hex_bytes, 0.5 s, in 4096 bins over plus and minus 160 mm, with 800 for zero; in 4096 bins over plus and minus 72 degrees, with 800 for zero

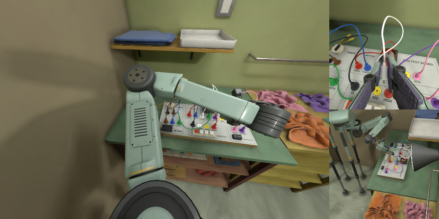R 255 353 385, -2 57 82, 100 -1 3, 13. Base. Camera 514, 0 69 73, 100 0 0

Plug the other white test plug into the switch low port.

4EA610A55806824805E7C800800800
